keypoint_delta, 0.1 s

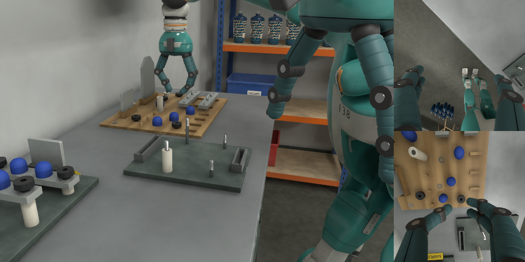R -52 211 863, 1 100 0, 96 -1 -27, 26, tips 0 -22 145, 12 21 146, -12 21 146. L 121 105 280, 0 100 0, -42 0 91, 126, tips 0 75 145, 12 -74 147, -12 -74 147. Base. Camera 1180, 1 36 93, 100 -2 0

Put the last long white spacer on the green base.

R475501555496500501504500499t500500500i500500500m500500500 L500499500 B500500500
